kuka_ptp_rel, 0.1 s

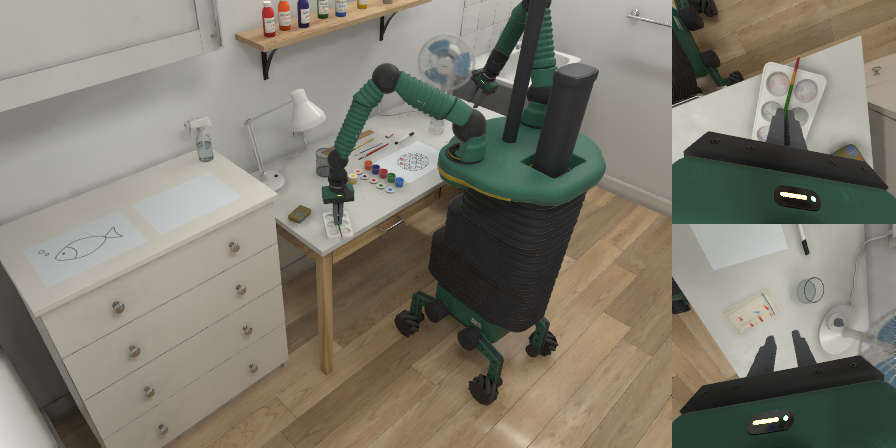R joints 15 19 -8 131 49 13 24, 455 -320 194, 37 -2 -93, 93 -3 37, 29. L joints 42 56 -14 102 27 25 77, 320 541 24, 0 0 -100, 47 88 0, 4. Torso joints 657. Base. Camera -928 1501 1230, 63 -48 -61, -61 -79 -1

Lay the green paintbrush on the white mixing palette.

L: PTP_REL {A1 -0.04, A2 0.01, A3 -0.04, A4 -0.03, A5 -0.02, A6 0.07, A7 0.04}
L: GRIP(18.5)
